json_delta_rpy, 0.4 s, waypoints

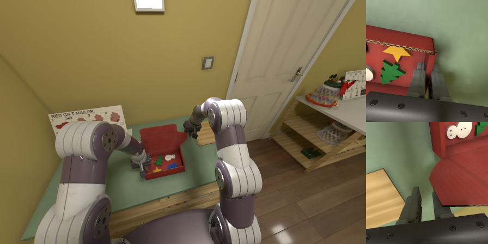R 545 -177 138, 26 20 -95, 1 98 21, 24. L 421 111 55, 11 0 -99, 0 100 0, 13. Base. Camera 24 -20 721, 73 -18 -66, -23 -97 0

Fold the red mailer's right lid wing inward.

{"right": {"position": {"x": -50.6, "y": 13.8, "z": 3.9}, "rotation": {"roll": -0.4, "pitch": -0.5, "yaw": -0.1}}, "left": {"position": {"x": -0.2, "y": -0.4, "z": -6.7}, "rotation": {"roll": 0.1, "pitch": -0.1, "yaw": 0.2}, "grip": 0.08}, "base": {"forward": 0.0, "left": 0.1, "turn_left": 0.0}}
